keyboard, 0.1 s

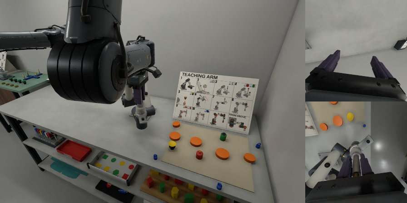R -70 324 578, -2 100 -1, -34 -1 -94, 27. L -451 263 920, -11 91 39, -79 -32 52, 94. Base. Camera 585, -2 51 86, 100 5 0

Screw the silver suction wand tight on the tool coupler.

R> x24
